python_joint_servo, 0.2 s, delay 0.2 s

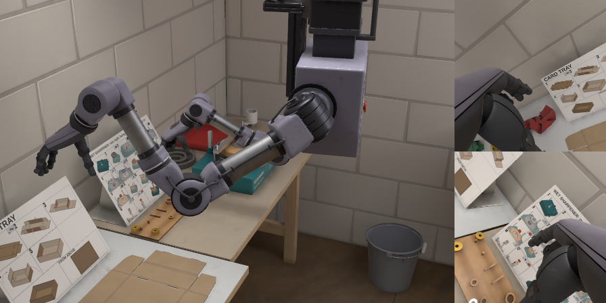R joints 19 5 100 15 -84 -13, 567 -265 233, 0 1 -100, 96 28 0, 71, tips 15 -12 123, 26 105 125, 5 43 75, -11 40 66, -27 38 60. L joints 54 27 97 28 -112 3, 593 427 528, 0 0 -100, -100 0 0, 96, tips 15 12 123, 26 -105 124, 5 -106 125, -16 -106 122, -40 -102 103. Torso joints 663. Base. Camera -98 1628 1202, 22 -88 -43, -97 -23 -1
right.servo_j([0.336, 0.087, 1.751, 0.263, -1.462, -0.231])
right.gripper.move(0.071)
right.move_thumb(0.015, -0.012, 0.123)
right.move_index(0.026, 0.105, 0.125)
right.move_middle(0.005, 0.043, 0.075)
right.move_ring(-0.011, 0.040, 0.066)
right.move_little(-0.027, 0.038, 0.060)
left.servo_j([0.934, 0.475, 1.685, 0.496, -1.958, 0.059])
left.gripper.move(0.096)
left.move_thumb(0.015, 0.012, 0.123)
left.move_index(0.026, -0.105, 0.124)
left.move_middle(0.005, -0.106, 0.125)
left.move_ring(-0.016, -0.106, 0.122)
left.move_little(-0.040, -0.102, 0.103)
torso.move(0.663)
base.move(0.000, 0.000, 0.000)

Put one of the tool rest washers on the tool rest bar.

right.servo_j([0.335, 0.090, 1.752, 0.268, -1.460, -0.229])
right.gripper.move(0.072)
right.move_middle(0.005, 0.044, 0.075)
right.move_ring(-0.012, 0.040, 0.066)
left.servo_j([0.936, 0.472, 1.683, 0.490, -1.961, 0.055])
base.move(0.000, -0.002, -0.003)
